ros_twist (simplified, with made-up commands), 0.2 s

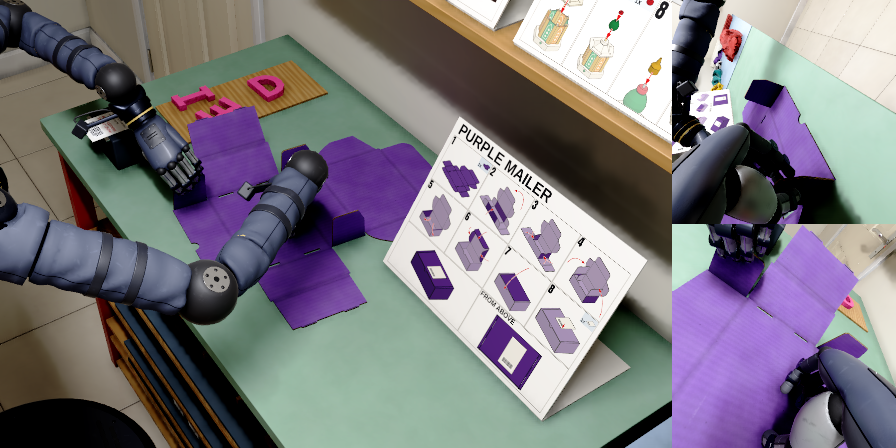R 583 -37 16, 2 0 -100, 10 100 0, 28, tips 15 16 123, 16 74 124, 6 44 73, -10 40 65, -21 40 58. L 429 99 63, 38 1 -93, -4 100 -1, 10, tips 15 -34 124, 21 -60 125, 4 -58 126, -12 -58 122, -27 -62 109. Base. Camera 96 -1261 1182, 33 67 -67, 90 -44 -1

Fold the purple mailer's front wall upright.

right_twist: {linear: {x: 0.000, y: 0.000, z: 0.000}, angular: {x: 0.00, y: 0.00, z: 0.00}}
right_gripper: {position: 0.038}
right_thumb: {thumb_x: 0.000, thumb_y: 0.000, thumb_z: 0.000}
right_index: {index_x: 0.000, index_y: 0.000, index_z: 0.000}
right_middle: {middle_x: 0.000, middle_y: 0.000, middle_z: 0.000}
right_ring: {ring_x: 0.000, ring_y: 0.000, ring_z: 0.000}
right_little: {little_x: 0.000, little_y: 0.000, little_z: 0.000}
left_twist: {linear: {x: 0.008, y: 0.003, z: -0.020}, angular: {x: 0.00, y: 0.00, z: 0.00}}
left_gripper: {position: 0.002}
left_thumb: {thumb_x: 0.000, thumb_y: -0.013, thumb_z: 0.000}
left_index: {index_x: 0.000, index_y: 0.013, index_z: 0.000}
left_middle: {middle_x: 0.000, middle_y: 0.019, middle_z: 0.000}
left_ring: {ring_x: 0.000, ring_y: 0.016, ring_z: 0.000}
left_little: {little_x: 0.000, little_y: 0.013, little_z: 0.000}
cmd_vel: {linear: {x: 0.000, y: 0.000}, angular: {z: 0.00}}
